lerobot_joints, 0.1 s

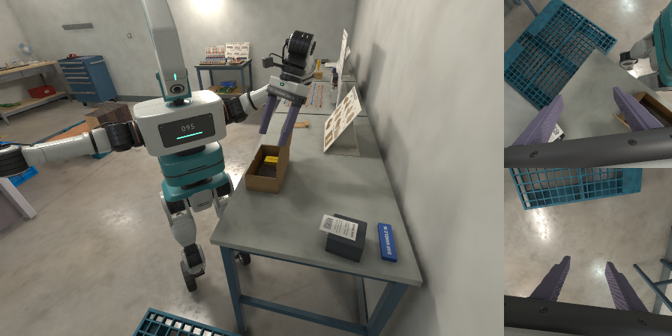R joints 123 78 -115 51 -103 97 -61, 359 -758 171, -8 -24 -97, 52 -84 16, 64. L joints 133 51 -98 89 -47 99 -39, 425 206 374, 3 -37 -93, -100 -8 0, 92. Torso joints 361. Base. Camera 983 -119 699, -75 33 -57, 44 89 -6
{"right_j1.pos": 122.6, "right_j2.pos": 77.8, "right_j3.pos": -115.3, "right_j4.pos": 51.3, "right_j5.pos": -103.4, "right_j6.pos": 96.6, "right_j7.pos": -61.1, "right_grip.pos": 50, "left_j1.pos": 132.9, "left_j2.pos": 50.8, "left_j3.pos": -98.0, "left_j4.pos": 88.8, "left_j5.pos": -47.1, "left_j6.pos": 98.8, "left_j7.pos": -38.6, "left_grip.pos": 72, "t1.pos": 361.3, "forward.pos": 0.0, "left.pos": 0.0, "turn_left.pos": 0.0}

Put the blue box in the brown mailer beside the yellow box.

{"right_j1.pos": 122.6, "right_j2.pos": 77.8, "right_j3.pos": -115.3, "right_j4.pos": 51.4, "right_j5.pos": -103.4, "right_j6.pos": 96.5, "right_j7.pos": -61.0, "right_grip.pos": 50, "left_j1.pos": 132.9, "left_j2.pos": 50.9, "left_j3.pos": -98.0, "left_j4.pos": 88.7, "left_j5.pos": -47.1, "left_j6.pos": 98.7, "left_j7.pos": -38.7, "left_grip.pos": 72, "t1.pos": 361.3, "forward.pos": -2.0, "left.pos": 0.0, "turn_left.pos": 0.5}
